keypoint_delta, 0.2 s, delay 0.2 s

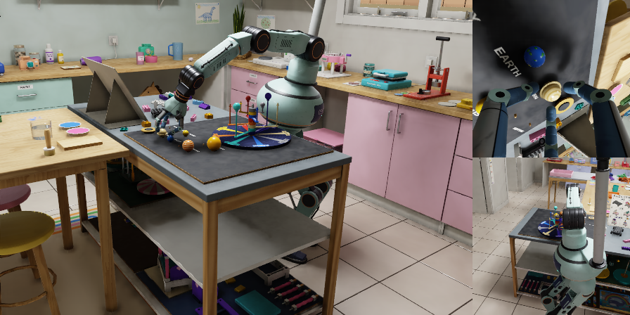R -282 525 1794, -47 88 12, -85 -48 21, 46, tips 0 -31 147, 27 15 146, -27 15 147. Base. Camera 1331, 1 34 94, 100 -2 0

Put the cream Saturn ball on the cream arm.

R495510502499499499499499499t500499500i500500500m500500500
